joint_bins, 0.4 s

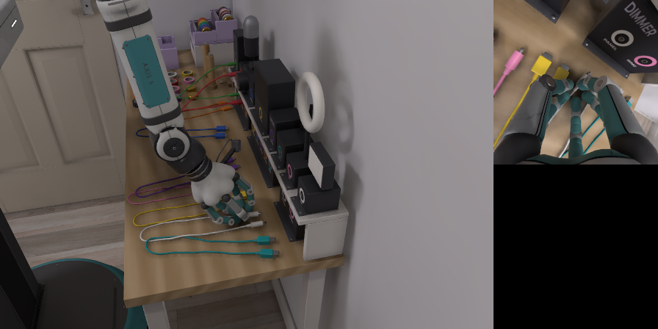R joints 26 67 103 -34 -22 119, 597 -200 21, 52 -1 -85, -29 -94 -16, 21, tips 0 -19 147, 18 -6 147, 11 15 146, -10 15 146, -17 -6 146. Torso joints 820. Base. Camera 469 -896 682, 16 78 -60, 97 -22 -2

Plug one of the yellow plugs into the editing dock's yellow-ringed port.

131 111 149 131 126 122 42 128 128 128 128 128 128 128 128 128 128 128 127 129 129 128 128 128 128 128
